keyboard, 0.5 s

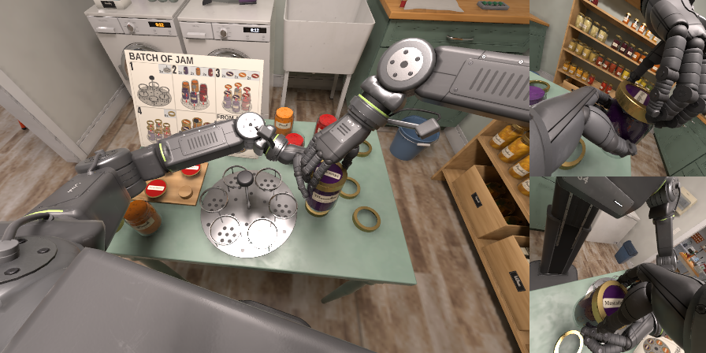R 123 354 250, 1 100 -1, -88 0 -47, 66, tips 12 -2 105, 18 76 106, 3 77 106, -10 73 103, -24 76 91. L 121 413 259, 36 34 -87, -92 1 -38, 67, tips 12 -1 105, 18 -83 106, 4 -79 105, -11 -78 102, -23 -76 91. Base. Camera 600, 0 82 57, 100 0 0

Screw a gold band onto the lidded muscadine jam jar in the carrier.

R> a2 w2 e49 x15 middle 0 0 1 ring -1 1 0 L> x18 thumb 2 -21 -8 index 0 13 1 middle 0 9 -1 ring 1 7 0
